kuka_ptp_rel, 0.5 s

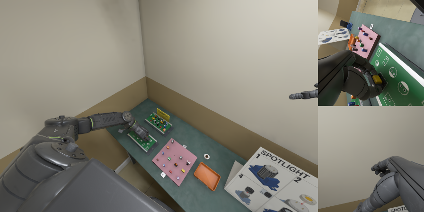R joints 142 62 -113 134 -110 68 -45, 480 -161 582, 46 57 -68, 77 -64 -1, 81, tips 13 -10 103, 18 89 104, 3 90 105, -11 90 102, -24 88 86. L joints 20 59 -54 79 116 -49 -131, 414 307 52, 37 -12 -92, 28 96 -1, 21, tips 13 -20 104, 20 -53 105, 6 -56 105, -9 -36 47, -18 -35 43. Torso joints 906. Base. Camera 123 40 757, 60 34 -72, 49 -87 0

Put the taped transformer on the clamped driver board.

L: GRIP(34.4)
L: SET_thumb({thumb_x 0.3, thumb_y 18.2, thumb_z 2.2})
L: SET_index({index_x 0.2, index_y -12.4, index_z 0.3})
L: SET_middle({middle_x 0.9, middle_y -15.8, middle_z 3.2})
L: SET_ring({ring_x -0.3, ring_y 0.8, ring_z 1.2})
